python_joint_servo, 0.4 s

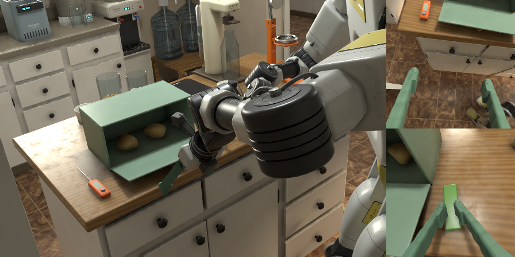R joints 30 30 -51 115 -41 -105 126, 457 -264 45, 56 -41 -72, -59 -81 0, 14. L joints 95 52 -105 119 -39 -19 -83, 503 187 149, 38 -43 -82, -75 -66 0, 124. Torso joints 583. Camera 301 1103 783, 17 -87 -47, -99 -14 -9
right.servo_j([0.517, 0.516, -0.882, 2.012, -0.722, -1.835, 2.194])
right.gripper.move(0.014)
left.servo_j([1.659, 0.912, -1.838, 2.073, -0.680, -0.336, -1.449])
left.gripper.move(0.124)
torso.move(0.583)

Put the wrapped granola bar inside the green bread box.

right.servo_j([0.490, 0.473, -0.832, 2.019, -0.712, -1.894, 2.168])
right.gripper.move(0.058)
left.servo_j([1.657, 0.910, -1.839, 2.071, -0.679, -0.335, -1.449])
